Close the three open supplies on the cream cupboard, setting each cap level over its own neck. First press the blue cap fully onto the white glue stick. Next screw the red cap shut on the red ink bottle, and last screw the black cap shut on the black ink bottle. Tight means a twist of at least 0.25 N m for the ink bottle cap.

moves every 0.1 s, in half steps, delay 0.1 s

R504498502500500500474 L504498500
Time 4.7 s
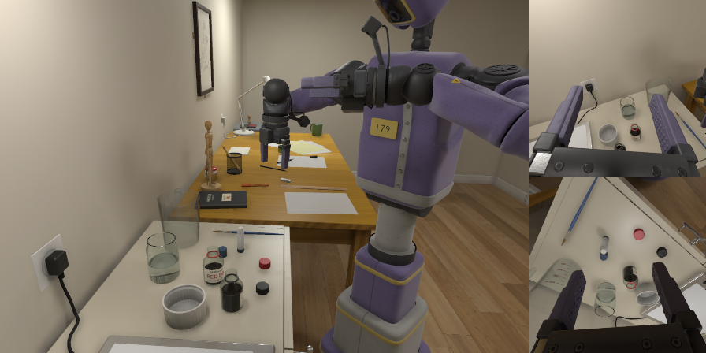C520 R506566459500600500567500425068e517534512 L517512404405507531532529590068e598525350

R495506491499488497500e485472500
R483520475497470492500e464436493
R469528475499462488500e453406483
R457528490503460493500e451372467
R448528499504460495500e454372447
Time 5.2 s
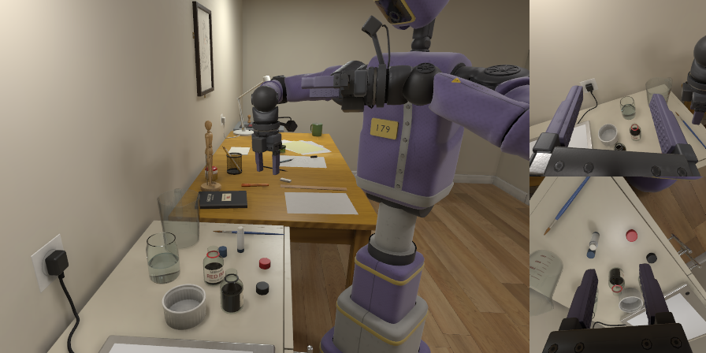C520 R499572455507600501584495445042e508514508 L517512403405507531532529590068e598525350

R442526494511448496500e450396415
R438522477515434496500e447426383
R440510463521428498500
R442492457523428502500
R451478463524440504500
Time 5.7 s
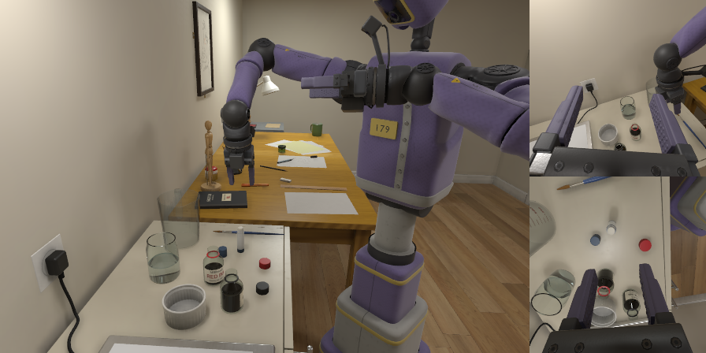C520 R481576449503597522600496501042e497496481 L517512403405507531532529590068e598525349

R457470474523454508500
R464472486518468508500e497496457
R476480496512480507500
R487490501507490505500
hold
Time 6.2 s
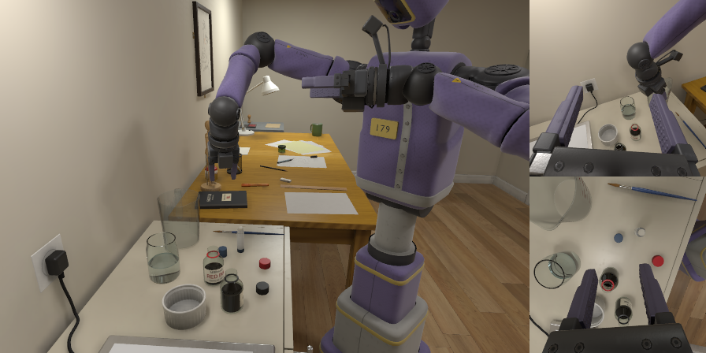C520 R472571445490593536596499528042e496494471 L517512403405507531532529590068e598525350

R502498501 L502500501
hold
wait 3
R505496502
hold
R505498502
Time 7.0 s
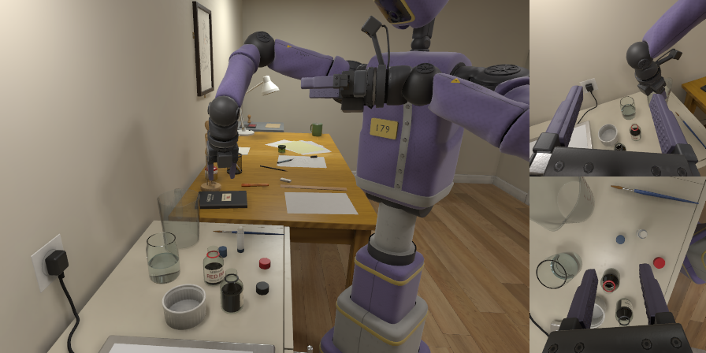C520 R472570445490593536596500528042e496494471 L517512403405507531532529590068e598525350

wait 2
R504500500 L504500500
R504506500e499510493 L504506500e501502498
R504518500e499522493 L504518502e502508496
R502528501e498534495 L502530501e500518496
R502538501e496542494 L503538499e500528496
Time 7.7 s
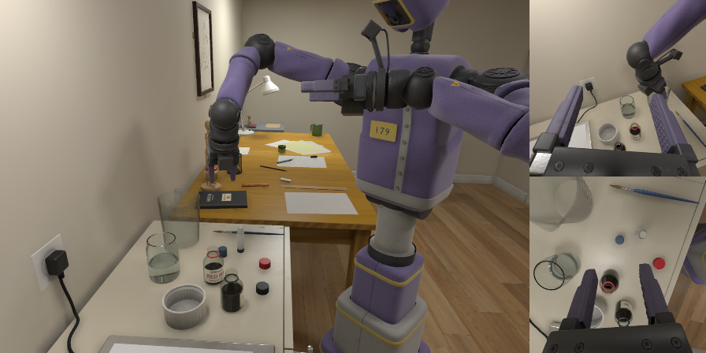C520 R473574445490593536596500528042e496498471 L517515403405507531532529590068e598528349

R504548502e495546491 L503548499e502536496
R504548502e495546491 L504550502e502530496
R504542500e497544492 L502544501e500524496
R504540500e496544494 L501544498501500498500e500532496
R502538501e496542494 L501542498e499538497
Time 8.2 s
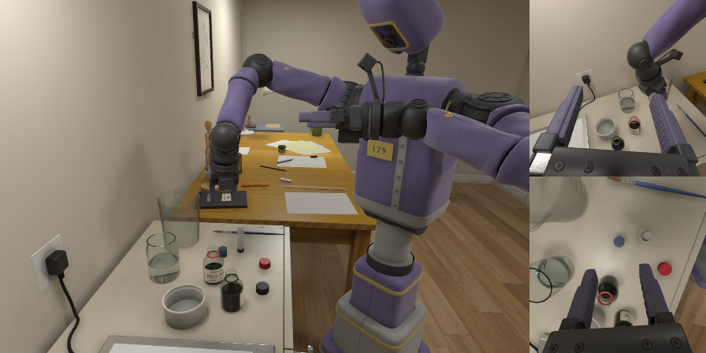C520 R473587445490593536596500528042e495510470 L516528403405507531532529590068e598537348

R502534501e496538494 L501538498e499538497
R504532502e496536494 L501538498503500499500e499536497
R504532502e496538494 L501538498e499538497
R504532502e496538494 L501538498e497538497
R504536502e496540494 L501542498501500498500e497540497
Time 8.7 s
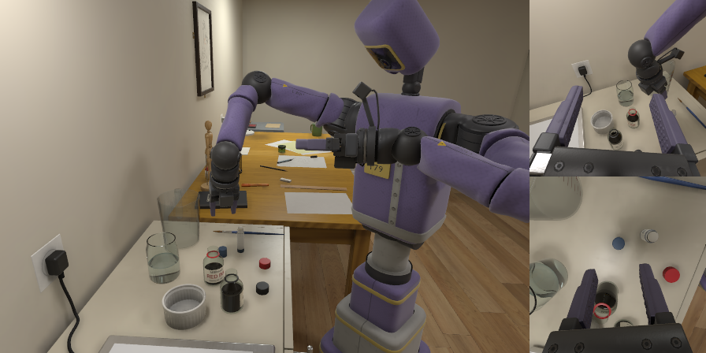C520 R473597445490593536596500528042e495520470 L516540402405508531532527591068e598547347

R502536501e496542494 L501542498e497542497
R502538501e496542494 L499544497501500498500e496546498
R504536500e496540494 L499544497e496544498
R504534500e496538494 L499542497503500499500e497540497
R504536502e496540494 L501542498503500499500e497542497
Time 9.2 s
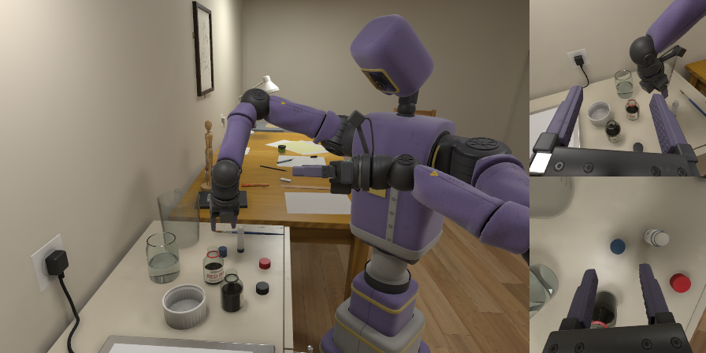C520 R473608445490593536596500528042e494530470 L515552401405509531533525591068e597559346

R504536502e495540496 L501542498501500498500e495542496
R502528501e496538498 L499536497501500498500e493538495
R502516501e498528499 L501524498e495526496
R504506502
L504500502
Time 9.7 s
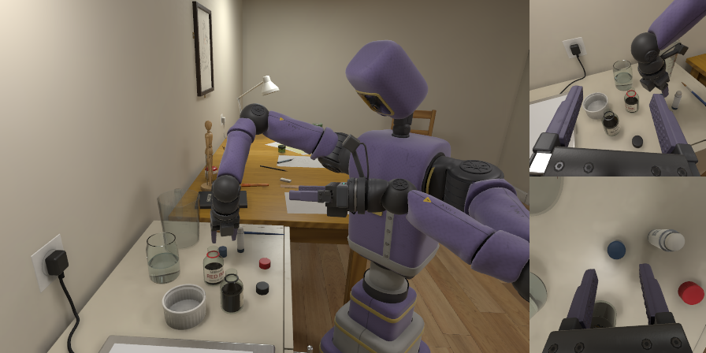C520 R472615445490593536596500528042e494538471 L514562401406510531533524591068e596567345

hold
hold
R503500499
R502502501
R499516506
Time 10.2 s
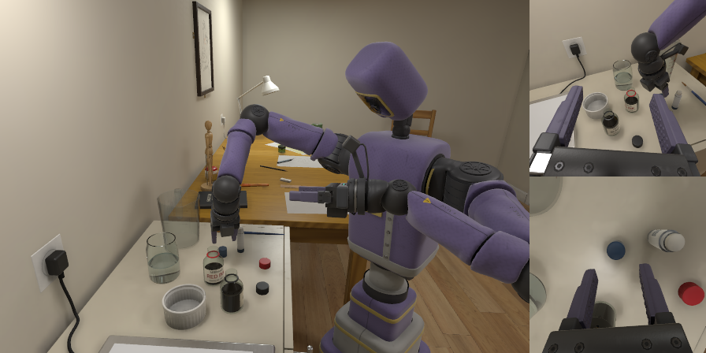C520 R473615445490593536596500528042e494538471 L514561401406510531533524591068e596567346

R497532512
R496540514499500502500
R498540514
R498536514
R499530513
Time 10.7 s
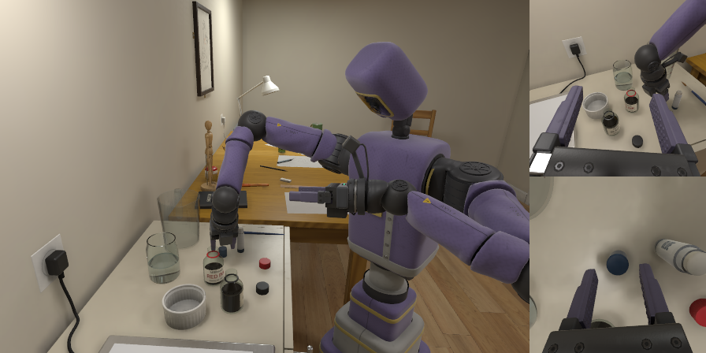C520 R471625448490593536596500528042e492543470 L514562401406510531533524591068e596567345

R500516509
R503504503
hold
hold
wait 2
R504498502502500501475
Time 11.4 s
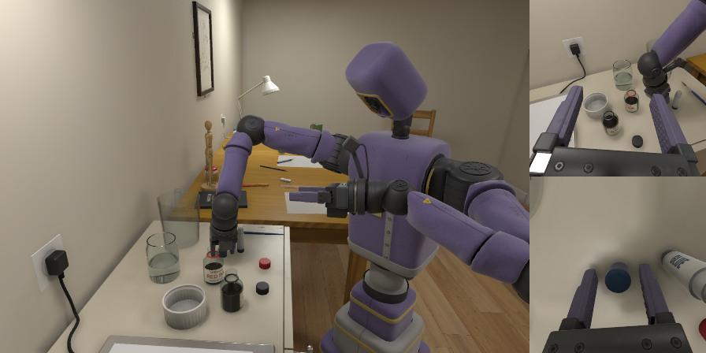C520 R471628450489593536596500528042e492545470 L514562401406510531533524591068e596567345

hold
hold
R503498499
hold
hold
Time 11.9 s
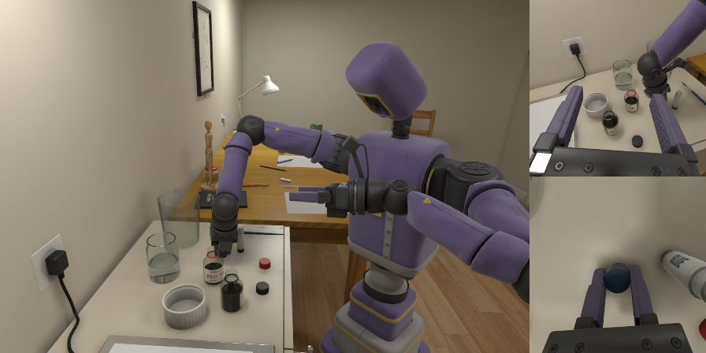C520 R471628450489593536596500528023e491545469 L514562401406510531533524591068e596567345

R504486502
R508462501500500500490
R513438501
R517420501
R526418501
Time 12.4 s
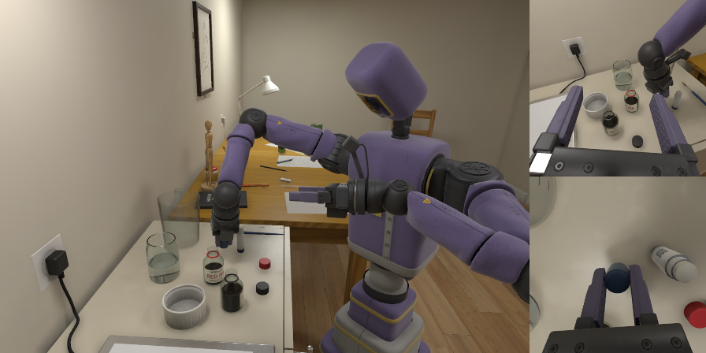C520 R473616450489593536596501528023e494538475 L514562401406510531533524591068e596567345

R543430502
R553452504
R553480504
R540500503
hold
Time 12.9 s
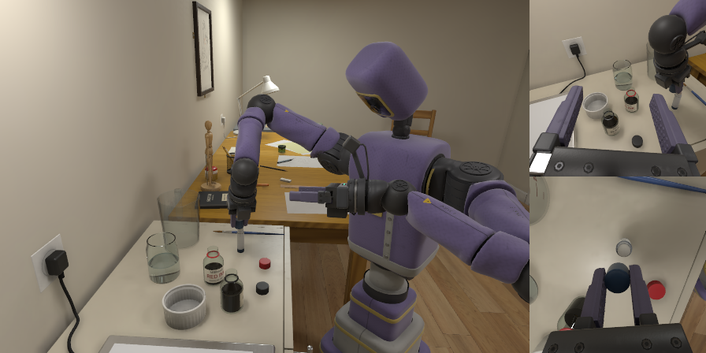C520 R484606450489593536596500528023e498532480 L514562401406510531533524591068e596567345

hold
R504498502
hold
hold
R497500516
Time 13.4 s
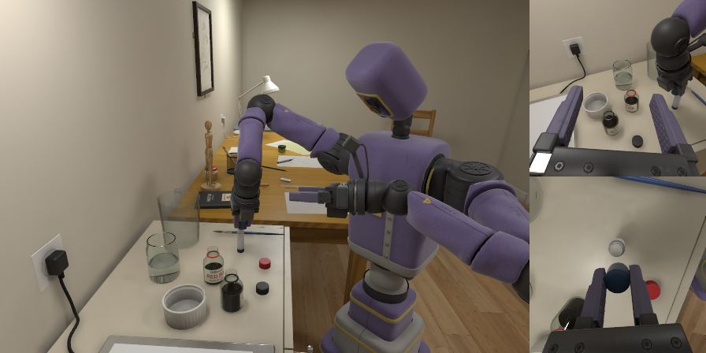C520 R485607450489593536596500528023e498532480 L514562401406510531533524591068e596567345

R493502530
R496504529
R499506517500500500500
R501506507
R501506503
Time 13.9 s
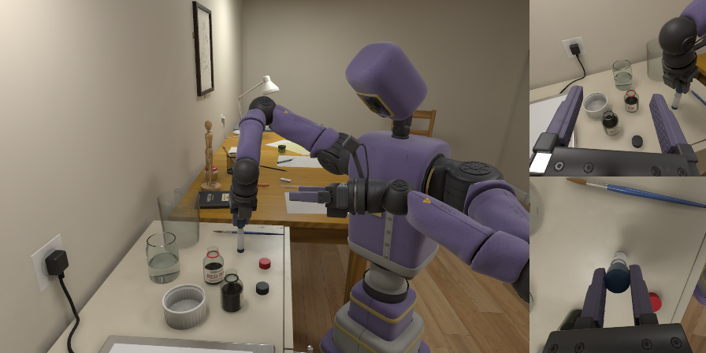C520 R483608456490593536596500528023e499534485 L514562401406510531533524591068e596567345

R502506501
R504506502
R504508502
R502508501
R503506499
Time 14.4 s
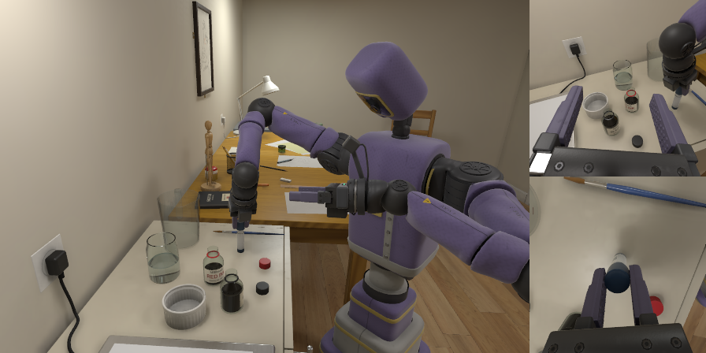C520 R483611456490593536596500528023e498535484 L514562401406510531533524591068e596567345

R504506500
hold
hold
hold
R501496503
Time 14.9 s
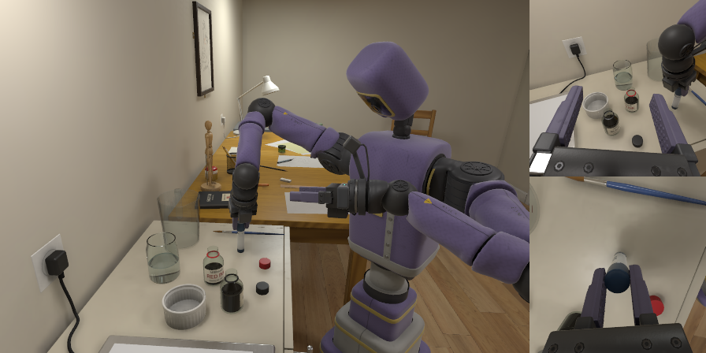C520 R483611455489593536596500528023e498535484 L514562401406510531533524591068e596567346

R503486503
R503478503
R505480498
R509486480
R512492464
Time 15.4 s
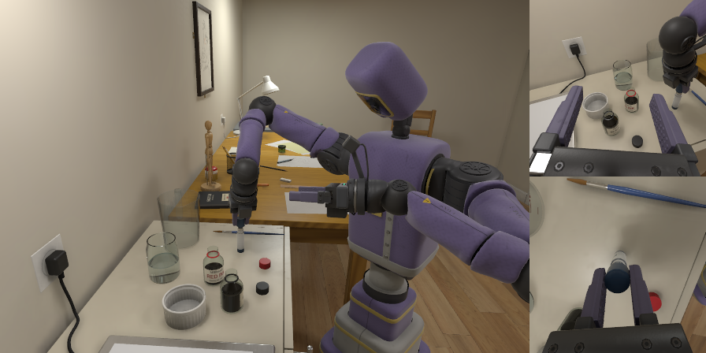C520 R483607454490593536596500528023e498533484 L514562401406510531533524591068e596567345

R509496474
R506498492
hold
hold
R499498517
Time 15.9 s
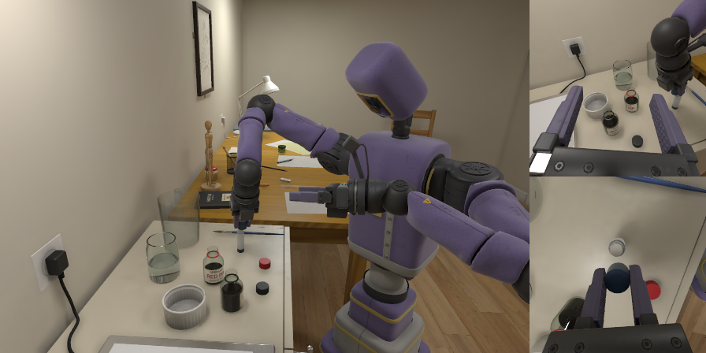C520 R484607450490593536596500528023e498532480 L514562401406510531533524591068e596567345

R494500533
R495504531
R498506519
R499506506
R502506501
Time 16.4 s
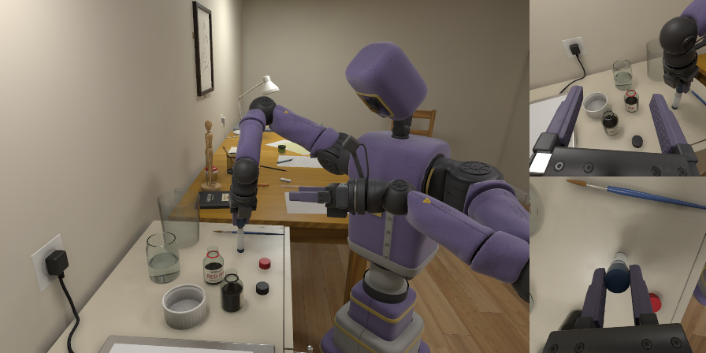C520 R483608456490593536596500528023e499535486 L514562401406510531533524591068e596567345

R502506501
R504506502
R504508502
R504508500
R503506499
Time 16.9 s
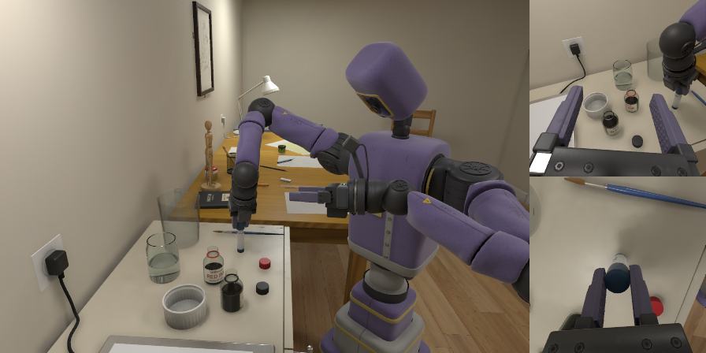C520 R483611456490593536596500528023e498535485 L514562401406510531533524591068e596567345

R502506501
hold
hold
hold
R503496503
R503484503
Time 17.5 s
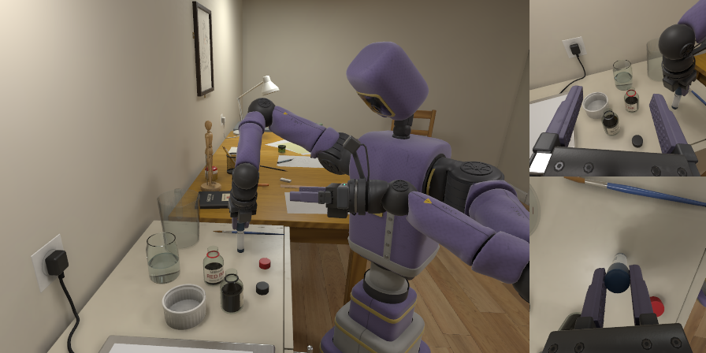C520 R483611456489593536596500528023e498535485 L514562401406510531533524591068e596567346

R504478502
R505480498
R509486480499500502500
R514492464
R511496474
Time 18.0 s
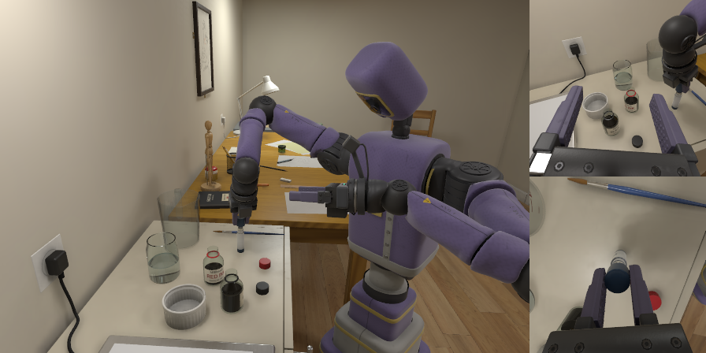C520 R484607453489593536596501528023e498533482 L514562401406510531533524591068e596567345

R506498492
hold
hold
hold
hold
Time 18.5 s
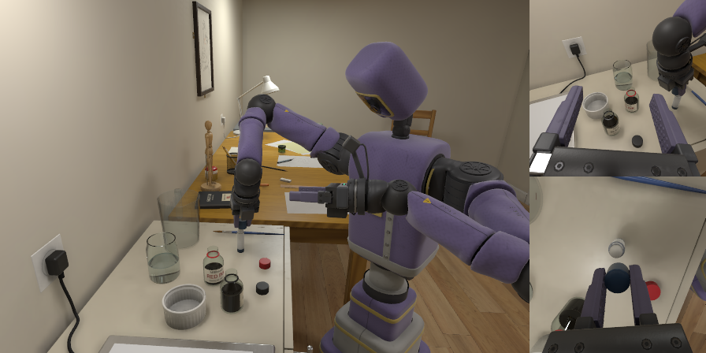C520 R485607451489593536596501528023e498532481 L514562401406510531533524591068e596567345

R498500514501500498500
R494500528
R495504526
R497506516
R499506506
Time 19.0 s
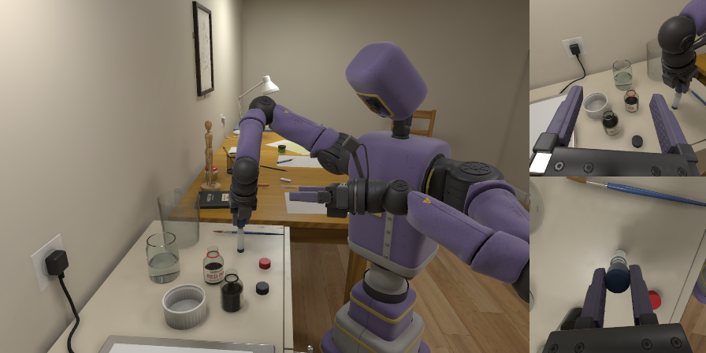C520 R483608456490593536596500528023e499534485 L514562401406510531533524591068e596567345

R502506501
R504506502
R504506502
R502506501
R503506499
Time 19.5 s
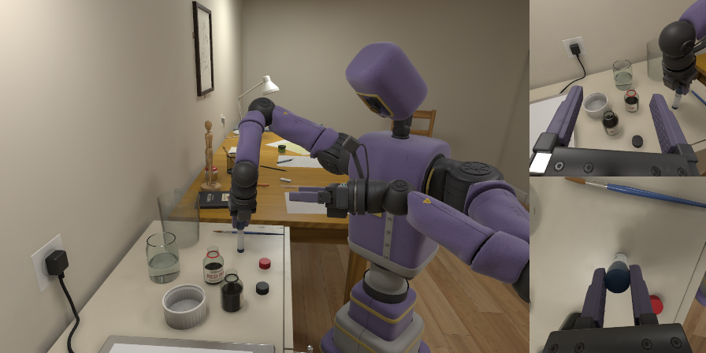C520 R483610456490593536596500528023e498535485 L514562401406510531533524591068e596567345

R504508500
R504508502
hold
hold
hold
R504498502
